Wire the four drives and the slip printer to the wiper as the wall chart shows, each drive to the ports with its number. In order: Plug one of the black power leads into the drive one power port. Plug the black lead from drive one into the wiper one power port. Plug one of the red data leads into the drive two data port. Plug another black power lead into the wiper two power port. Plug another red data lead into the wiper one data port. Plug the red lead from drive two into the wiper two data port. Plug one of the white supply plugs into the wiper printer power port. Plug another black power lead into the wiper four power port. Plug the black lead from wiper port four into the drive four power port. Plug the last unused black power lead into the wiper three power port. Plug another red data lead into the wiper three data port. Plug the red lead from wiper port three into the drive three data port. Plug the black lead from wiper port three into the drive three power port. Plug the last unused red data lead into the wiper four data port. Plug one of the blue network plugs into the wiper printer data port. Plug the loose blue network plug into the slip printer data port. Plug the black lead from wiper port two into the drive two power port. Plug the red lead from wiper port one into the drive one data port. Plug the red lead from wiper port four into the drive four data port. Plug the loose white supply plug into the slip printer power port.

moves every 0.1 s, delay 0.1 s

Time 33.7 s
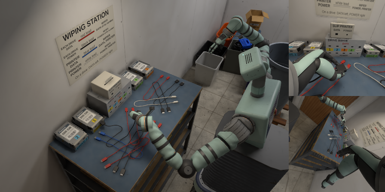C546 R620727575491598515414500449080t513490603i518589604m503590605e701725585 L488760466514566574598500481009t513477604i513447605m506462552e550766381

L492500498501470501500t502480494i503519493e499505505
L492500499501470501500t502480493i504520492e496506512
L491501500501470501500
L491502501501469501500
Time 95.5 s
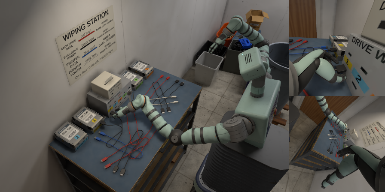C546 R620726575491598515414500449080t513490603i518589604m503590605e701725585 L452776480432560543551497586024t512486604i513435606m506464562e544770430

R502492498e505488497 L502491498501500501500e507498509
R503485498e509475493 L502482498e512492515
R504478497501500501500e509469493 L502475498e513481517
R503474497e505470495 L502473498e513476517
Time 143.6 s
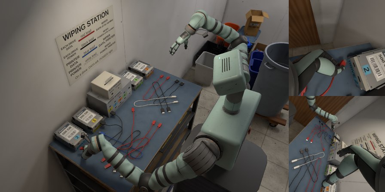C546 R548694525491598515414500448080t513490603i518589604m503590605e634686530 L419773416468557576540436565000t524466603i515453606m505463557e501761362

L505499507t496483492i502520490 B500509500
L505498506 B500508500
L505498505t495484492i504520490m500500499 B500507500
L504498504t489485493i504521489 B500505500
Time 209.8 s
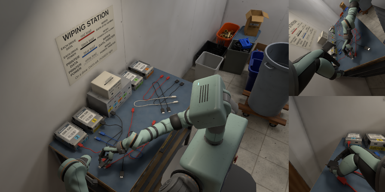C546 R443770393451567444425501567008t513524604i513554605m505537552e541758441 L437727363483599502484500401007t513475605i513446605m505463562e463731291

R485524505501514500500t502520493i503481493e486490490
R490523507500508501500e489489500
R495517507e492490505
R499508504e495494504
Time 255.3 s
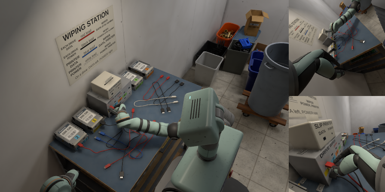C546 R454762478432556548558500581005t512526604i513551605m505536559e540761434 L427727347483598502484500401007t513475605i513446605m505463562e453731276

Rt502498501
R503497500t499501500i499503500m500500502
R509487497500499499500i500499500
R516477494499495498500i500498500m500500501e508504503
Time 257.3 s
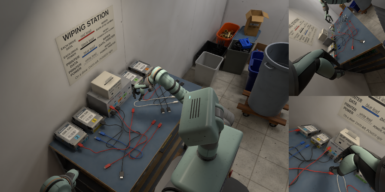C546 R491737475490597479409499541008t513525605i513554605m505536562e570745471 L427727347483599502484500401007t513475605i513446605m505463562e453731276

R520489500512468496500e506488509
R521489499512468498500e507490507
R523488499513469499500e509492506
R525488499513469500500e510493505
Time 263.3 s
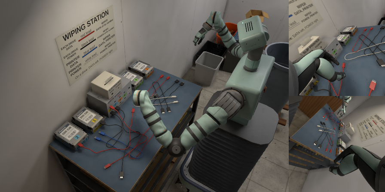C546 R592727594491598515415500448008t513525605i513554605m505536562e660738594 L492748471525595519562500422016t513480605i513440605m505463562e537744397

L488520503513471489500e519526506
L488521503514471490500e522528508
L488522503515471492500e525531511
L488523503515471494500e529532515
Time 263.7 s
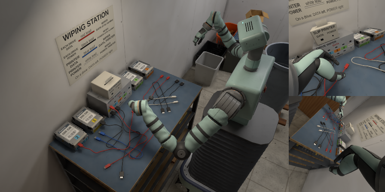C546 R592727594491598515415500448008t513525605i513554605m505536562e660738594 L486757474525584549589500455016t513481605i513440605m505463562e547756400

L489524504515473496500e531532519
L490525504515475497500e533530522
L493524503512479499500
L496520502508485500500
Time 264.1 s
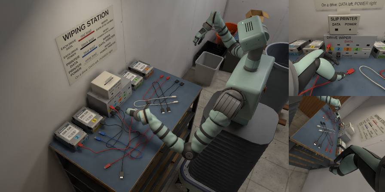C546 R592727594491598515415500448008t513525605i513554605m505536562e660738594 L481769476505569572600500493016t513481605i513440605m505463562e560768408

L499511501505491500500
L500503499
hold
hold
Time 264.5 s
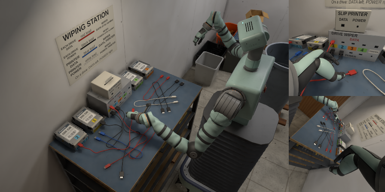C546 R592727594491598515415500448008t513525605i513554605m505536562e660738594 L481772476501567574600500498016t513481605i513440605m505463562e564771411

hold
L501498500e491489478
Le482476457
Le478468453
Le476463458
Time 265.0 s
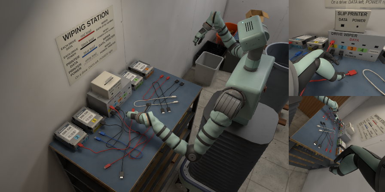C546 R592727594491598515415500448008t513525605i513554605m505536562e660738594 L481771477501567574600500498016t513481605i513440605m505463562e558762396

Le475459464
Le475457471
Le476456477
Le477457484
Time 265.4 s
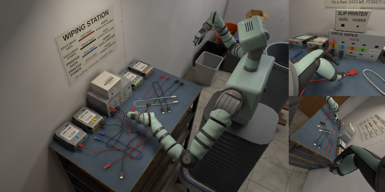C546 R592727594491598515415500448008t513525605i513554605m505536562e660738594 L481772477501567574600500498016t513481605i513440605m505463562e547744383

Le479459490
Le483465495
hold
hold
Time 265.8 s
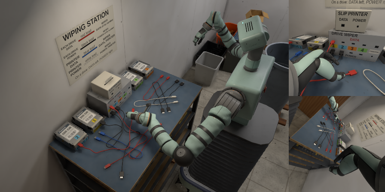C546 R592727594491598515415500448008t513525605i513554605m505536562e660738594 L481772476501567574600500498016t513481605i513440605m505463562e541731380

hold
L501499501
L501501509500502500500
L501504518500503500500
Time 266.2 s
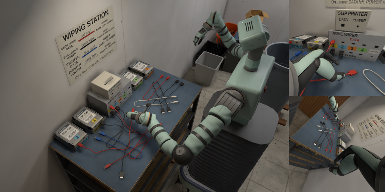C546 R592727594491598515415500448008t513525605i513554605m505536562e660738594 L481772478502567574600500497016t513481605i513440605m505463562e540732382

L501507522500503500500
L501510524501503501500
L501513519e495514517
L501516513e498513514
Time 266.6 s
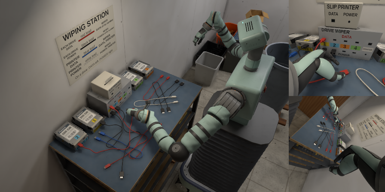C546 R592727594491598515415500448008t513525605i513554605m505536562e660738594 L481777488505566575600501493016t513481605i513440605m505463562e538737389

L501515506500500500500e501512510
L501510502
L501505500
hold
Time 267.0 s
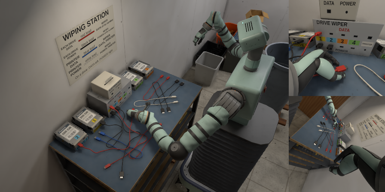C546 R592727594491598515415500448008t513525605i513554605m505536562e660738594 L481782490505566575600501493016t514480605i513440605m505463562e538741392

L501500499t499501500
Lt498501500
Lt498497500i499502500
Lt499494500i500508500
Lt499496500i500506500
Lt500490498i501510498m500500499
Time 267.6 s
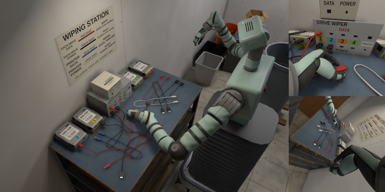C546 R592727594491598515415500448008t513525605i513554605m505536562e660738594 L481782490505566575600501493011t514477605i513443606m505463562e538741392

Lt500482494i502518494m500500497
Lt501478492i503521492
Lt500485495i502514495m500500497
Lt500484494i502515494m500500497
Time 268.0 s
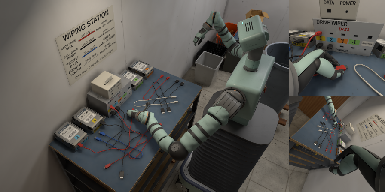C546 R592727594491598515415500448008t513525605i513554605m505536562e660738594 L481783490505566575600501493003t514472603i514449604m505463559e538741392

Lt500486495i501513495
Lt500489496i501512496m500500497
Lt500487495i502513495
L501497499t501483494i503516494m500500497
L500485499500498500500
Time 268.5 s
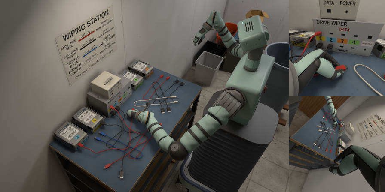C546 R592727594491598515415500448008t513525605i513554605m505536562e660738594 L481782490505566575600501493003t514472603i513448604m505463556e538741392

L500471499500493500500t501485495i503515495m500500498
L499467499500484500500t500492498i501509497m500499498
L497468499500475500500t500494498i500508497
L494472498500470500500t501491497i501511496e505525526
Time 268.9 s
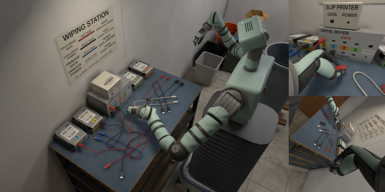C546 R592727594491598515415500448008t513525605i513554605m505536562e660738594 L480771489492566574599500510004t513472604i514448605m505463553e540745394

L491476497500468501500t502488496i502512496e502525535
L488479498500468501500t502485495i502514495e501524543
L485481498500468501500t502484494i502516494e501523552
L480482498500468501500t502482493i503518493e505523562
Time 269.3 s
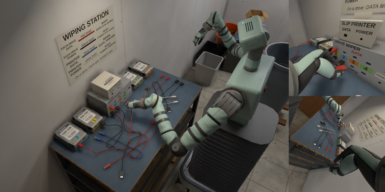C546 R592727594491598515415500448008t513525605i513554605m505536562e660738594 L474761488459566563584500554004t513472604i513449604m505462553e541755411

L478488498500471500500e509519567
L480501501500480500500t502482493e506508548
L484512504500489501500e502501527
L491510502500495501500
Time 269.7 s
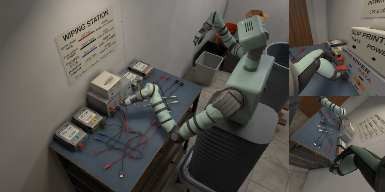C546 R592727594491598515415500448008t513525605i513554605m505536562e660738594 L463761488439566544559500581003t512471603i516449605m505462553e544760431

hold
Lt504485495i499516494
Lt504491498i498509497
L500499500t505493498i499507497
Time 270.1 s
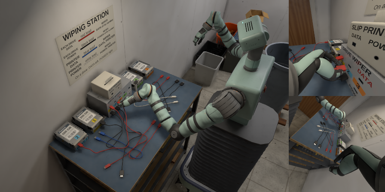C546 R592727594491598515415500448008t513525605i513554605m505536562e660738594 L462762487439566543558500582003t513471604i514448605m505462553e544760431

Lt503493498i501507498
hold
Lt500493498
hold
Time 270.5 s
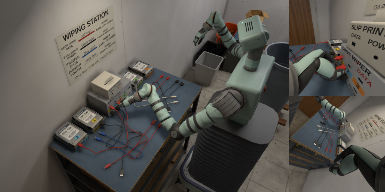C546 R592727594491598515415500448008t513525605i513554605m505536562e660738594 L462762488439566543558500582004t516472604i513448605m505462553e544760431

L499498499499503499500
L496497499497510495500i502509497
L494497500496513494500
L494497500498509497500t500490497i502511496
